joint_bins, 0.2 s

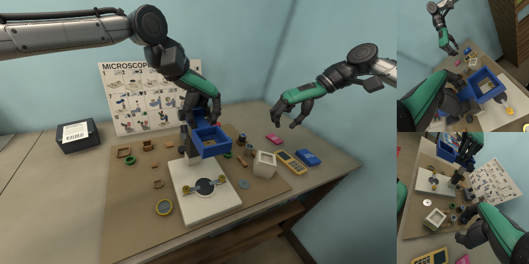R joints 114 81 -90 87 122 -81 -56, 501 -404 183, 0 -1 -100, 46 89 -1, 28, tips 15 25 124, 24 68 126, 6 68 125, -10 40 66, -21 39 60. L joints 120 18 -91 87 115 -59 -16, 488 -117 228, 3 1 -100, -12 99 0, 24, tips 15 -28 124, 24 -67 125, 6 -67 125, -10 -43 56, -22 -42 51. Torso joints 183. Base. Head -14 26. Camera 183 -23 441, 76 -22 -61, -24 -97 5

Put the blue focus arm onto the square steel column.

128 128 128 128 128 128 128 75 128 128 128 128 128 128 128 128 128 128 128 128 128 128 128 127 129 127 129 127 129 128 25 128 128 128 128 128 128 128 128 128 128 128 128 128 128 128 128 128 128 128 128 128
